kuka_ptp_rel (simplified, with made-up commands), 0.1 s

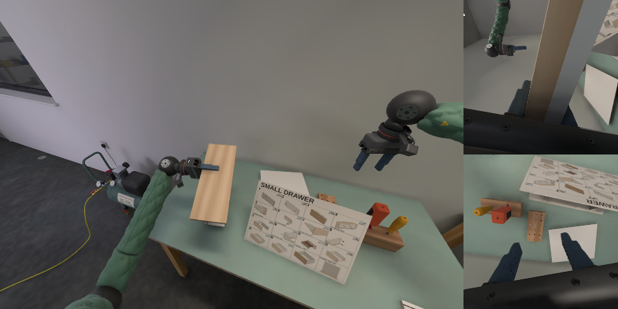R joints 112 85 -106 128 -85 93 -137, 554 -471 422, 0 0 -100, 1 100 0, 64. L joints 16 20 -13 112 108 -78 13, 645 59 318, -13 -99 -1, 30 -3 -95, 33. Torso joints 830. Base. Camera 148 -5 802, 78 0 -62, 0 -100 0

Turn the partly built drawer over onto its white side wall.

L: PTP_REL {A1 -0.41, A2 0.33, A3 -0.11, A4 0.10, A5 -0.71, A6 1.30, A7 2.93}
L: GRIP(0.0)
